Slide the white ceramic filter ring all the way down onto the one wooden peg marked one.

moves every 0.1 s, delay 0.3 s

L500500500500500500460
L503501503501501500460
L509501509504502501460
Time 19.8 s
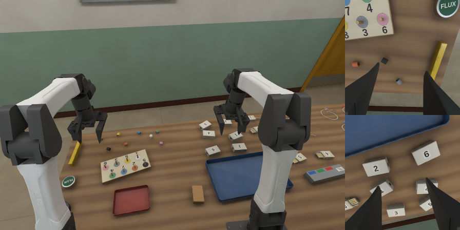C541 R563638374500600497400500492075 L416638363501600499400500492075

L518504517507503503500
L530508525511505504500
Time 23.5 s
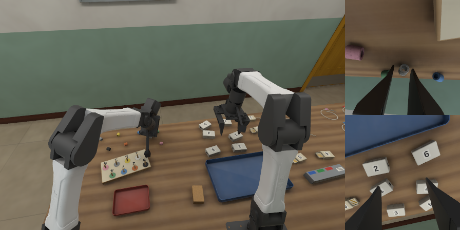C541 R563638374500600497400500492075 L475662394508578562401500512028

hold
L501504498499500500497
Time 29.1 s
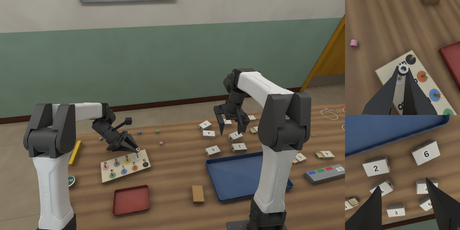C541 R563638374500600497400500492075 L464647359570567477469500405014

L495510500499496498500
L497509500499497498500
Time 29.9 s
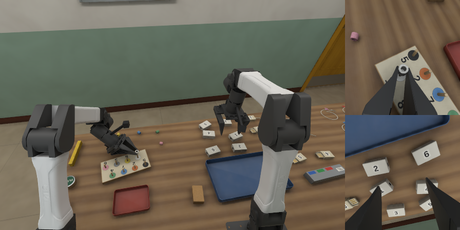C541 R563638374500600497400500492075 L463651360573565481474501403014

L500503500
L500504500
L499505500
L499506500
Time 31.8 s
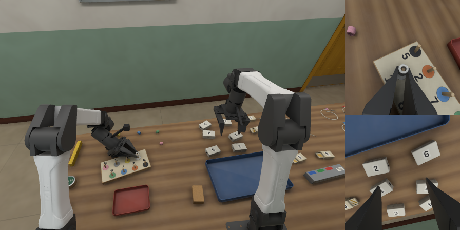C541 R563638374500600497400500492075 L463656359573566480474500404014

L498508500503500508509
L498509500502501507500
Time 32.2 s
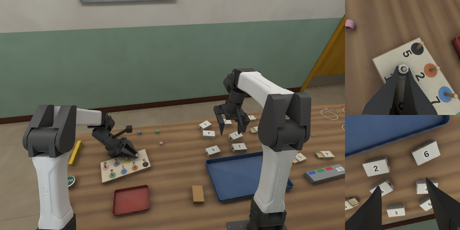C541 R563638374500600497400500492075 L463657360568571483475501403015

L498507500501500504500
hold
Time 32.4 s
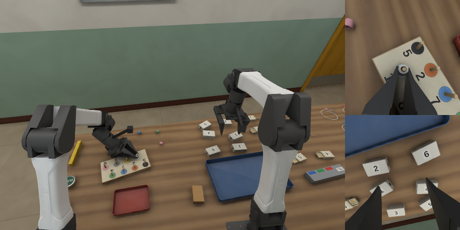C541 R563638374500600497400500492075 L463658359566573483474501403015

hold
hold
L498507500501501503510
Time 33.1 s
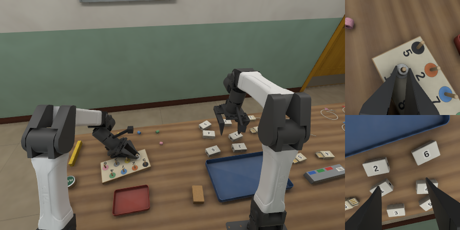C541 R563638374500600497400500492075 L463658360566573484475501403024

L499501500500500502500
L500495500
L500486501500500501500
L498474502501500500500
L496464503
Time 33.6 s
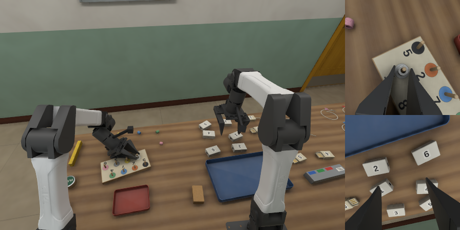C541 R563638374500600497400500492075 L463658360566573484475501403025

L493461503
L488463504
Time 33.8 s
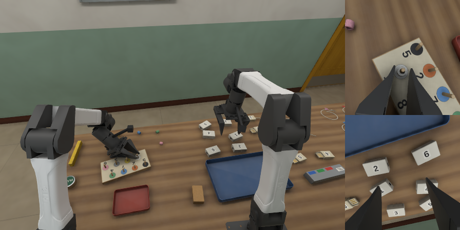C541 R563638374500600497400500492075 L462656359566573483475500403025

L485471505
L486479505
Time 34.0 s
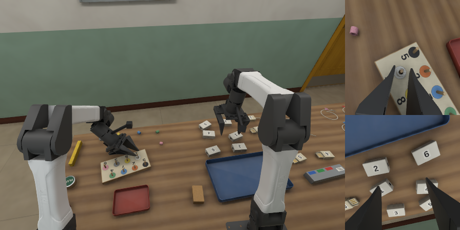C541 R563638374500600497400500492075 L462649360566573483475501403025

L490486503
L494492502
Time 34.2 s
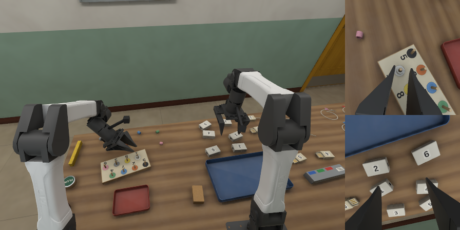C541 R563638374500600497400500492075 L460644361566573484475501403025

hold
hold
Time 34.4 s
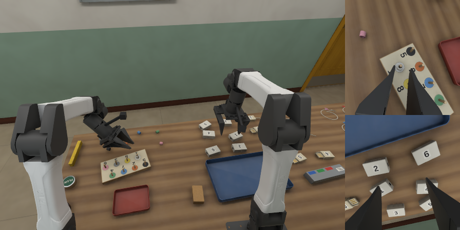C541 R563638374500600497400500492075 L458640361566573484475501403025

hold
hold
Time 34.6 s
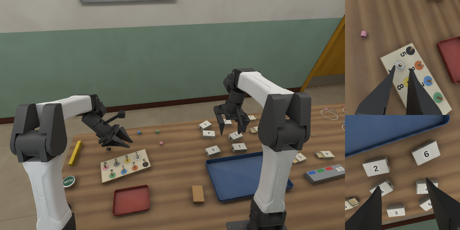C541 R563638374500600497400500492075 L457639361566573484475501403025

hold
hold
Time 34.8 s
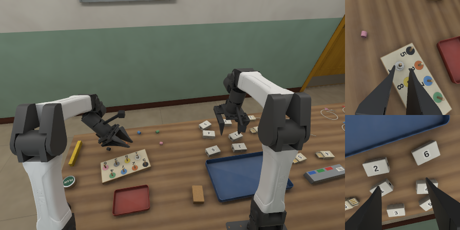C541 R563638374500600497400500492075 L457639361566573484475501403025

hold
hold
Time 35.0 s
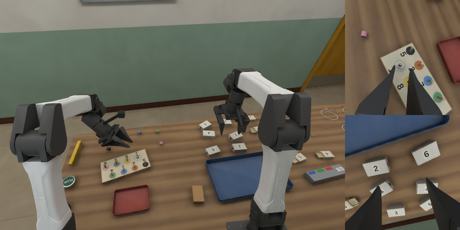C541 R563638374500600497400500492075 L457639361566573484475501403025

hold
hold
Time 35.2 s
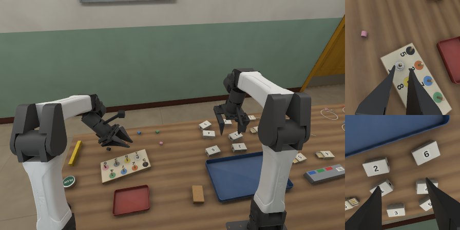C541 R563638374500600497400500492075 L457639361566573484475501403025

hold
hold
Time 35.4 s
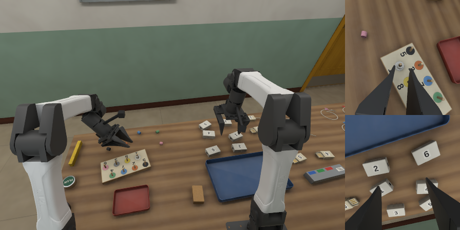C541 R563638374500600497400500492075 L457639361566573484475501403025

done
